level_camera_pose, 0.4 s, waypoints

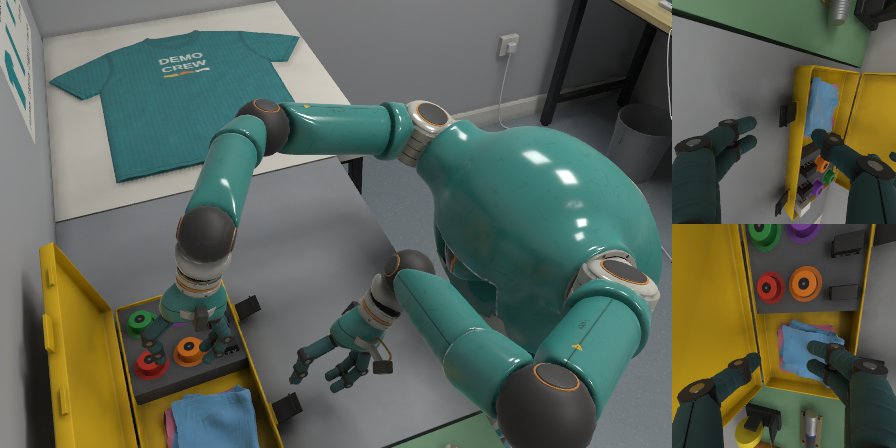R -226 754 502, -27 96 -11, 89 29 36, 50, tips 0 -34 145, 12 33 147, -12 33 147. L -30 827 504, -57 79 -23, -72 -62 -31, 60, tips 0 39 145, 12 -38 147, -12 -38 147. Base. Camera 1689, 0 70 72, 100 0 0
R444689375473596489589529536050t500500500i500500500m500500500 L492707376443579477428438469060t500500500i500500500m500500500 B500500500

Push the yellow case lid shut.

R418659375445580479574559530050
